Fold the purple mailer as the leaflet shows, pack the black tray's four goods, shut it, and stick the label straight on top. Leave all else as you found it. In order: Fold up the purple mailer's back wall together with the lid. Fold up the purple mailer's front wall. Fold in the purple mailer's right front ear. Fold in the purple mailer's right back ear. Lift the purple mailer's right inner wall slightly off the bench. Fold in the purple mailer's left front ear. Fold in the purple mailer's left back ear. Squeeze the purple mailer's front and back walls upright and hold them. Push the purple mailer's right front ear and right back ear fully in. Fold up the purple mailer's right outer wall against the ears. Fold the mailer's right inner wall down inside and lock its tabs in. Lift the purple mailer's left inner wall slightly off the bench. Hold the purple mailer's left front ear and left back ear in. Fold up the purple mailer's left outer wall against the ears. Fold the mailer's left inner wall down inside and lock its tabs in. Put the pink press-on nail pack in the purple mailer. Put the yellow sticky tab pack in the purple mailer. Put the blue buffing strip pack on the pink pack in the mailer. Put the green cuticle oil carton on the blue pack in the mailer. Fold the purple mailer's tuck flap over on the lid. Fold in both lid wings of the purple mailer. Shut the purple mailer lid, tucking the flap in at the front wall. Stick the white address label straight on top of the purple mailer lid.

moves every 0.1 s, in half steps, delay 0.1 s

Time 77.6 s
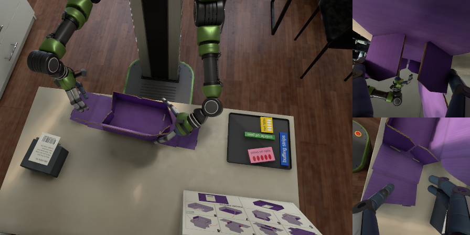C567 R411736370540582459526447419070t500456645i512544646m488542646e419677460 L487745351415547524481514403126t500582641i512409638m488405635e531675430

R468490513476430509500
R458490516475432507500
R442494524471436499500
R431502529467440488500
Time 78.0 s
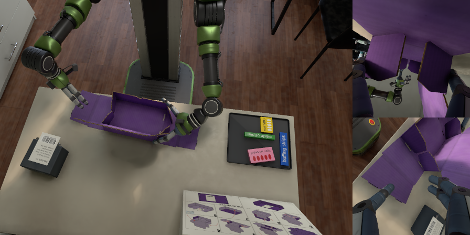C567 R405734372553578467557438446070t500456645i512544646m488542646e419677460 L487745351415547524481514403126t500582641i512409638m488405635e531675430

R437524525466452479500
R454544518467464473500
R478552509473476473500
R498548503481486476500
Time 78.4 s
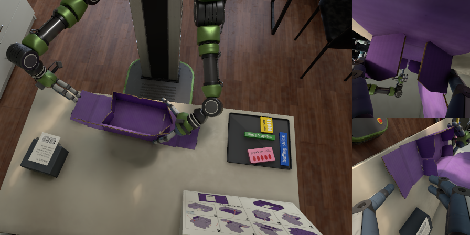C567 R397738375568566468558425469070t500456645i512544646m488542646e417676458 L487745351415547524481514403126t500582641i512409638m488405635e531675430

R506532499488492483500
hold
hold
hold
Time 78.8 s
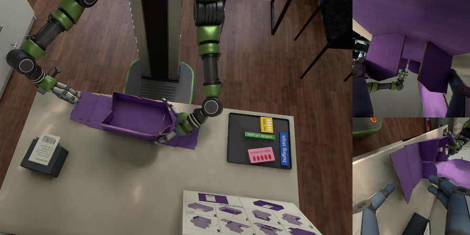C567 R398743375575557468552418477070t500456645i512544646m488542646e415676456 L487745351415547523481514403126t500582641i512409638m488405635e531675430

hold
hold
R493466502509518512500t500509500i500491500m500491500
R490438503518534523500t500512500i500488500m500488500
R518424496525550531500t500512500i500488500m500488500
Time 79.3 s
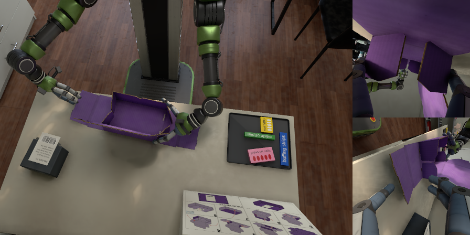C567 R397741375573560466553420474063t500460645i512540646m488539646e417676458 L487745351415547524481514403126t500582641i512409638m488405635e531675431

R554430488527558530500t500512500i500488500m500488500
R586442482525562526500t500507500i500493500m500494500
R602454476522566521500t500507498i500495499m500495499
R612464476518568516500t500503500i500498500m500497500
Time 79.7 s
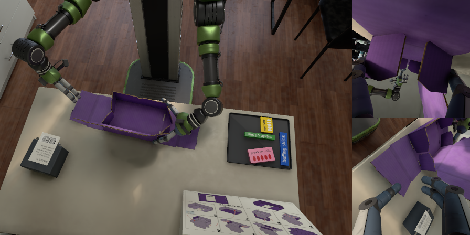C567 R405731372549576457553435446038t500472645i512528646m488527646e422677467 L487745351415547524481514403126t500582641i512409638m488405635e531675430

R617470477517570510500m500499500
R622472476515572506500t500510498i500492499m500492499
R626476474514572505500t500501500i500498500m500498500
R634484467515572504500t500505499i500496500m500496500
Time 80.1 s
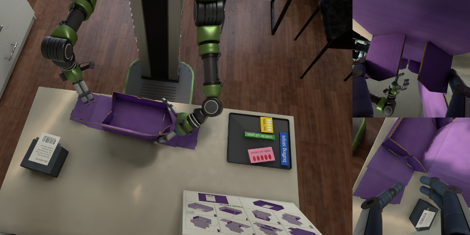C567 R425726367523583449528445422025t500480644i512523646m488521646e420676468 L487745351415547523481514403126t500582641i512409638m488405635e531675430

R634498460518570503500t500496502i500500501m500502501
R609534464522562504500i500500501
R574568470526550505500t500497501
R534580485525536503500
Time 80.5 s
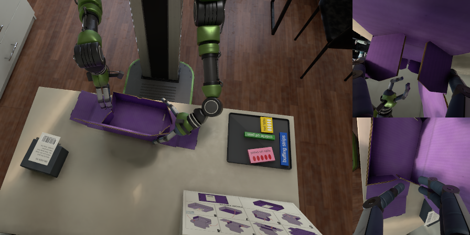C567 R443729362502589454501454411030t500476646i512523647m488523647e422676456 L487745351415547523481514403126t500582641i512409638m488405635e531675430

R508572493520524503500
R494556501
R492542501
R488528503
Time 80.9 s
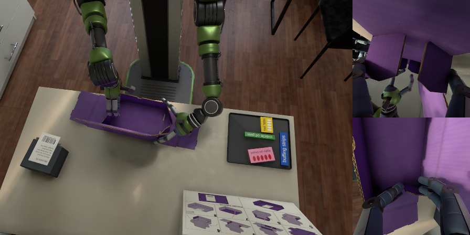C567 R444739361497592462492462408030t500476646i512523647m488523647e424676450 L487745351415547523481514403126t500582641i512409638m488405635e531675431

R484516505500502500500
R480508507
R478504506
R478502506500500500500
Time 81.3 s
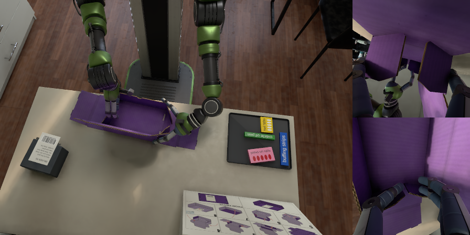C567 R441742362496593462491462408030t500476646i512523647m488523647e423676451 L487745351415547523481514403126t500582641i512409638m488405635e531675431

R481500506
R484500505
hold
Rm500499500
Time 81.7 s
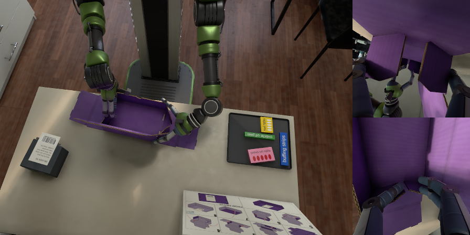C567 R439742362497593462492462408030t500476646i512523647m488523647e423676451 L487745351415547523481514403126t500582641i512409638m488405635e531675431

hold
hold
hold
R492500504
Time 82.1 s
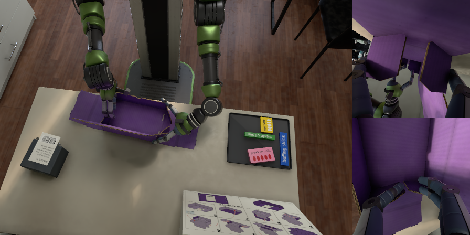C567 R439742362497593462492462408030t500476646i512523647m488523647e423676451 L486745351415547523481515403126t500582641i512410638m488405635e531675431

R486500505
R484500505
R484500505
Li500514507
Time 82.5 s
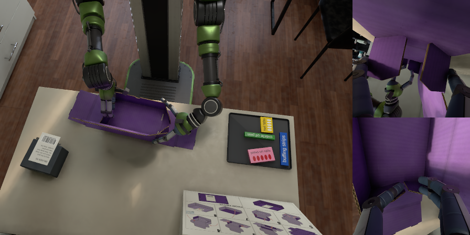C567 R437742363497593462491462408030t500476646i512523647m488523647e422676452 L486745351415547523482514403126t500581641i512413641m488406635e531675431

Rm500499499 Lt500485505i500509505
Li500507504m500509506
Li499506503
Li499507504
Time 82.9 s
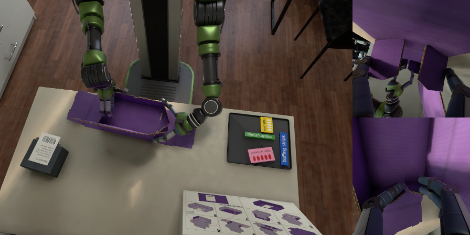C567 R436742363497593462491462408030t500476646i512523647m488524646e422676452 L487746351415547523481513403126t500577642i512412640m488406635e531675431

Li499507503m501510506
hold
Rm500500501 Lm500507504
Lm500507504
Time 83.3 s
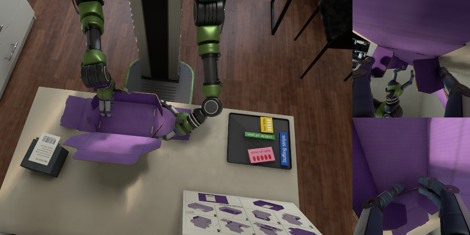C567 R436742363496593463491462408030t500476646i512523647m488523646e422676452 L487746351415547523481514403126t500567646i512420644m488415641e531675431

hold
Lt500499500
hold
hold
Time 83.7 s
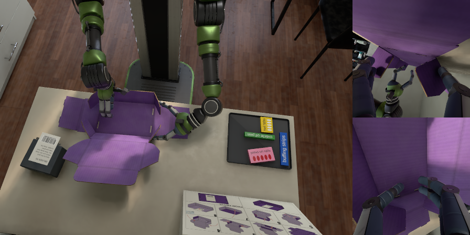C567 R436742363496593462491462408030t500476646i512523647m488523647e422676452 L487746351415547523481514403126t500566646i512420643m488420644e531675431

R505498494502478504500t500497500i500503500m500503500 L517500500t500506500i500506503m500506502
R510498487507456508500t500491500i500509500m500509500 L534500501t500518494i500498498m500497497
R515500486509438512500t500492500i500508500 L545500506498494499500t500525488i500488491m500488490
R519506494510432513500 L545500516494486498500t500529483i500477485m500476485
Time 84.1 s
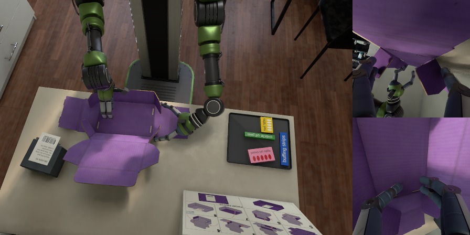C567 R437742361500593464509465407043t500469646i512529647m488529647e423676449 L491746351415547522482513403126t500581641i512419642m488419642e532675431

R520508500510430513500 L534500528492480497500t500522485i500479486m500479486
R521508506510430513500 L520498537492478497500
R520506507512430514500 L505498541494476495500m500495496
R521506506515430514500 L496500542494476495500
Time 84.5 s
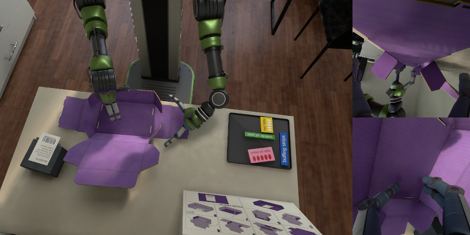C567 R441744361506596471546472416047t500468646i512531647m488532647e425675446 L495746355414550511493510401126t500601628i512399629m488399630e531676443

R522504504516430515500 L492500541495476496500
R522504504516430515500 L492500541495476496500
R525502503516430515500 L492500544495476496500
R524504505516430515500 L493498547495476496500
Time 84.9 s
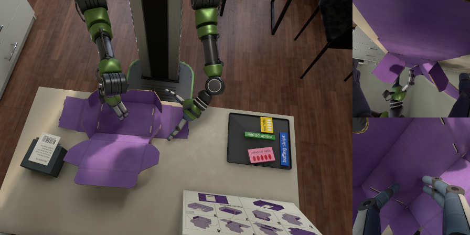C567 R445744362507598482576483438047t500468646i512531647m488532647e427674442 L494747361415552498507507401126t500601628i512399629m488398629e529676456

R524508505516430515500 L485500546497476498500
R522512504516432515500 L477500545497478498500
R521518506515438514500 L464502538498482499500
R518522503514444511500 L459506529499484502500
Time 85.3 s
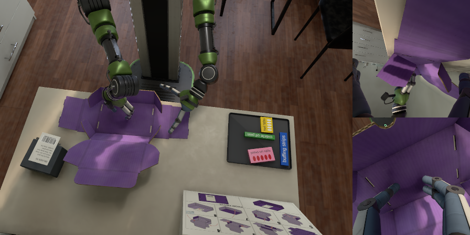C567 R448746363504600494595494469047t500468646i512531647m488532647e430673439 L491747368416553487519506402126t500601628i512399629m488398629e529675468

R513520502511456508500 L457508518
R510520503508466506500 L460510510
R506524502505478504500 L468510506500496503500
R503530502 L476510502
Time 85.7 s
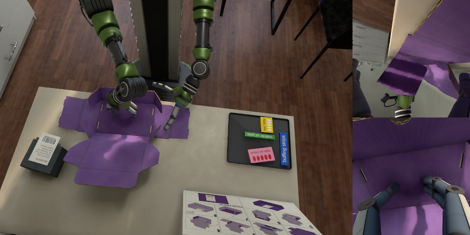C567 R450750363501600500599499490047t500468646i512531647m488532647e432672437 L484748370416552483523506403126t500601628i512399629m488398629e531674471

R500532503
R500528503 L492502501
L496500502
Ri500501500
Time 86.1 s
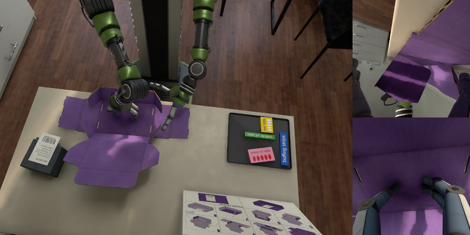C567 R450752363500600500600500492047t500467645i512531646m488531646e433672436 L483749370416552482524506403126t500601628i512399629m488398629e532674470

R498518503
hold
hold
Ri500502501 L496500489502502501500
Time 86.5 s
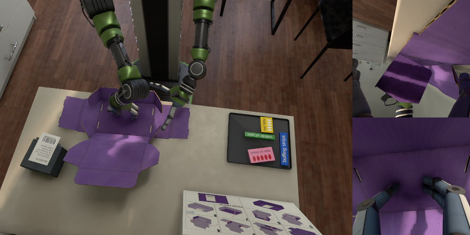C567 R450753363500600500600500492047t500467645i512531646m488531646e433672436 L483749370416552482524506403126t500601628i512399629m488398629e532674470

Rm500501501 L493500480503504500500
Rt500501501 L490500470504506501500
L488502466506506502500
L489500464506508502500
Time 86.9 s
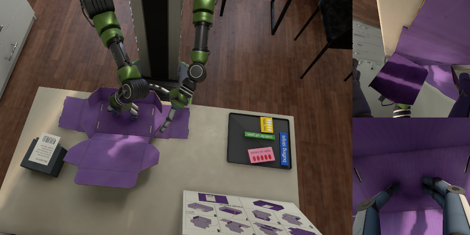C567 R450753363500600500600500492047t500467645i512531646m488531646e433672436 L481749367415551485522508403126t500601628i512399629m488398629e531675466

Rt500501501i500503501 L489498464506508502500
Rm500501501 L489496464507508500500
L487496463507508500500
L485496459509510502500
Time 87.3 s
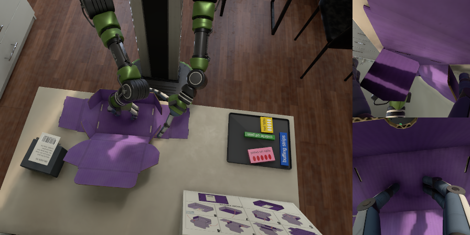C567 R450752363500600500600500492047t500467646i512531646m488531646e433672436 L479749361414551492516512402126t500601628i512399629m488397628e531676458

Rt500502501i500503502 L482496457510512503500
L478498459509518504500
L475500467509522504500
Rt500502500m500502501 L472500477505526504500
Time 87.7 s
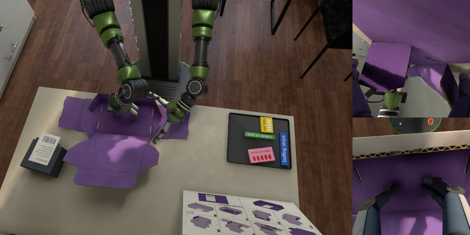C567 R450752362500600499600500492047t500467646i512531647m488531647e433672436 L477749356413549502507516402126t500601628i512399629m488396627e530677448

Ri500504501 L470498487502526504500
R497520510 L475498494500520503500m500503502
L480496497
Rt500505500 L483494502498508499500m500503502
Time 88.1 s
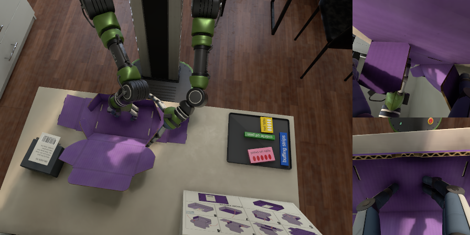C567 R450752362500600499600500492049t500464646i512531647m488530647e433672436 L474748355413547512495517402126t500602628i512399629m488398629e529676440

Rm500503501 L487492508496506499500t500502498
Rt500507499 L488490509
Ri500504501m500503501 L493490510496504499500
Rt500505499i500499500m500499500 L497488510496502499500m500499499
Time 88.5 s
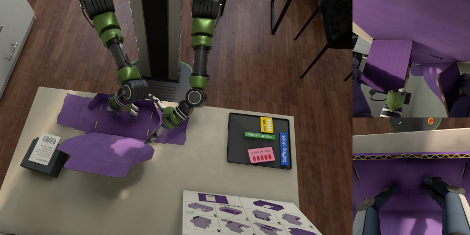C567 R450752362500600499600500492048t500466645i512531646m488531647e433672436 L473747355413547513494516401126t500603627i512399629m488400630e529676441

Rt500506499i500496500m500496500 L503488512496502499500
Rt500505499m500497499 L502490511496502499500t500502498m500497498
L501494508
Rt500504500i500497500
